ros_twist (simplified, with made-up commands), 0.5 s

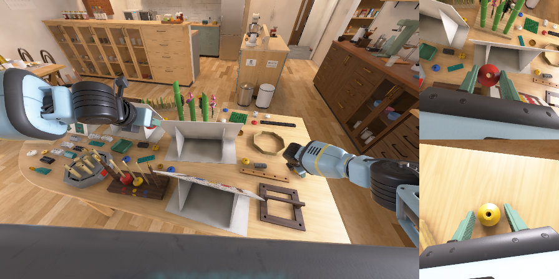R 550 -453 17, 14 -53 -84, -97 -25 0, 60. L 494 232 361, 66 -8 -74, -13 -99 -1, 43. Base. Head 3 45. Camera 114 4 670, 70 4 -71, 5 -100 0

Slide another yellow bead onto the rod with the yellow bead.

right_twist: {linear: {x: 0.001, y: 0.001, z: 0.000}, angular: {x: 0.01, y: 0.00, z: 0.00}}
right_gripper: {position: 0.032}
left_twist: {linear: {x: 0.000, y: 0.000, z: 0.000}, angular: {x: 0.00, y: 0.00, z: 0.00}}
left_gripper: {position: 0.033}
cmd_vel: {linear: {x: 0.000, y: 0.000}, angular: {z: 0.000}}
head: {pan: 0.00, tilt: 0.00}
